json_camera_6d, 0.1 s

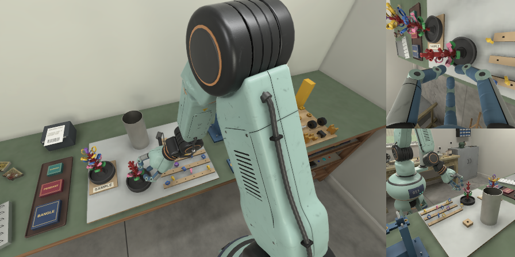R -176 159 687, -65 52 56, 74 58 33, 21, tips 0 -19 146, 16 9 147, -16 9 147. Base. Camera 736, 0 -69 -73
{"arm": {"position": [-0.176, 0.159, 0.687], "rotation": [0.149, -0.629, 0.763, 0.745, 0.579, 0.332], "gripper": 0.021, "thumb": [0.000, -0.019, 0.146], "index": [0.016, 0.009, 0.147], "middle": [-0.016, 0.009, 0.147]}, "base": [0.000, 0.000, 0.000]}

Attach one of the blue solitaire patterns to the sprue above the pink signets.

{"arm": {"position": [-0.167, 0.156, 0.688], "rotation": [-0.043, -0.719, 0.694, 0.750, 0.436, 0.498], "gripper": 0.021, "thumb": [0.000, -0.019, 0.147], "index": [0.016, 0.009, 0.147], "middle": [-0.016, 0.009, 0.147]}, "base": [0.000, 0.000, 0.000]}
